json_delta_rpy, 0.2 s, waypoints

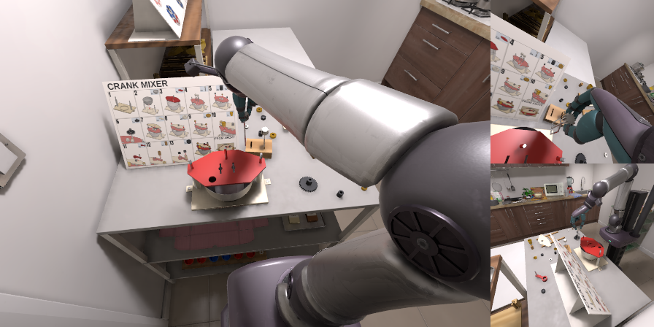R 496 93 248, 1 0 -100, 94 -35 1, 15, tips 15 31 124, 24 61 126, 6 60 125, -10 43 56, -22 42 51. Base. Camera 16 145 634, 62 -7 -78, -11 -99 0

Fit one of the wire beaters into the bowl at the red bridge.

{"arm": {"position": {"x": -61.2, "y": 29.5, "z": -1.6}, "rotation": {"roll": 0.0, "pitch": 0.2, "yaw": 2.7}, "grip": 0.00, "thumb": {"thumb_x": 3.0, "thumb_y": 17.9, "thumb_z": -5.2}, "index": {"index_x": -1.6, "index_y": -9.4, "index_z": -2.8}, "middle": {"middle_x": -0.5, "middle_y": -7.3, "middle_z": -2.9}, "ring": {"ring_x": -0.1, "ring_y": 0.3, "ring_z": -0.1}, "little": {"little_x": 0.4, "little_y": 0.0, "little_z": -0.1}}}
